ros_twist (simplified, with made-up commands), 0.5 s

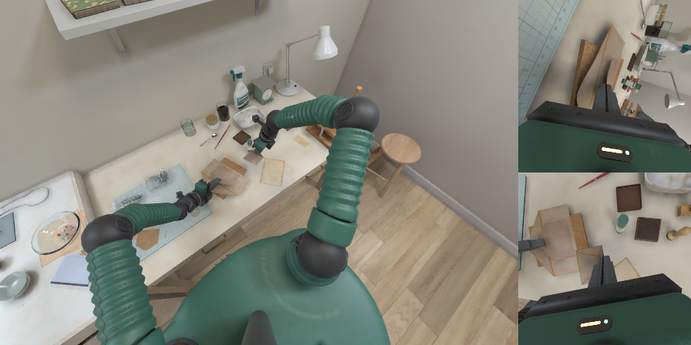R 550 -374 891, 31 11 -95, 34 -94 0, 2. L 577 -151 794, 37 -79 -49, 21 -44 87, 2. Base. Camera 89 -43 1640, 41 -31 -86, -60 -80 0

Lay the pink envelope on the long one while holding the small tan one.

right_twist: {linear: {x: 0.000, y: 0.000, z: 0.000}, angular: {x: 0.00, y: 0.00, z: 0.00}}
right_gripper: {position: 0.000}
left_twist: {linear: {x: -0.001, y: 0.001, z: 0.010}, angular: {x: 0.00, y: 0.00, z: 0.00}}
left_gripper: {position: 0.014}
cmd_vel: {linear: {x: 0.000, y: 0.000}, angular: {z: 0.000}}
